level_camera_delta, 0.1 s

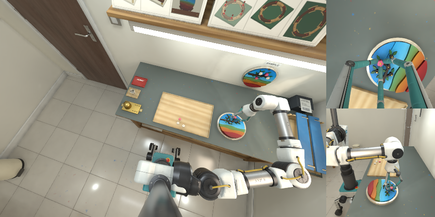R 570 894 269, 0 100 0, -41 0 -91, 17, tips 0 -16 199, 12 7 199, -13 7 200. Base. Camera 944, -1 93 36, 100 1 0

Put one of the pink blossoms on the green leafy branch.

R501502500500500500485t500503499i497497499m504498499 B500500500
